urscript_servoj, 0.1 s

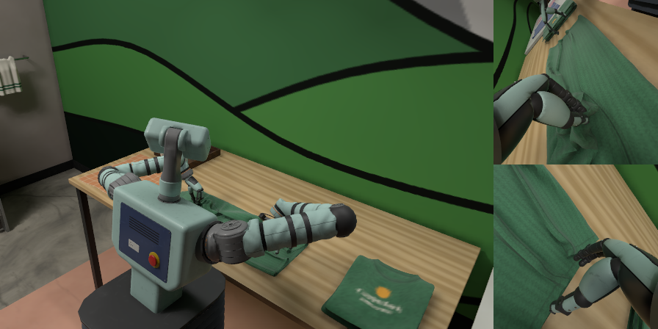R joints 99 70 -101 127 -137 73 -113, 439 -181 63, -27 0 -96, 96 0 -27, 70, tips 12 -2 104, 18 81 105, 3 80 105. L joints 29 71 -16 108 126 -84 -26, 443 289 70, 1 -2 -100, -21 98 -2, 0, tips 12 -31 106, 16 -42 105, 6 -43 107. Torso joints 200. Base. Camera -587 -801 1020, 70 55 -45, 63 -78 3
servoj([1.7321, 1.2241, -1.7560, 2.2170, -2.3911, 1.2686, -1.9728]) # right
rq_move(32) # right
set_thumb([0.012, -0.002, 0.104]) # right
set_index([0.018, 0.081, 0.105]) # right
set_middle([0.003, 0.080, 0.105]) # right
servoj([0.4979, 1.2435, -0.2844, 1.8846, 2.2033, -1.4587, -0.4576]) # left
rq_move(255) # left
set_thumb([0.012, -0.031, 0.106]) # left
set_index([0.016, -0.042, 0.105]) # left
set_middle([0.006, -0.043, 0.107]) # left
set_torso([0.200])
set_base([0.000, 0.000, 0.0000])

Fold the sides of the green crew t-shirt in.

rq_move(33) # right
set_thumb([0.013, -0.001, 0.104]) # right
set_middle([0.004, 0.080, 0.105]) # right
servoj([0.4620, 1.2240, -0.2865, 1.8864, 2.1677, -1.4370, -0.4842]) # left
set_thumb([0.014, -0.052, 0.097]) # left
set_index([0.016, -0.030, 0.100]) # left
set_middle([0.004, -0.034, 0.102]) # left
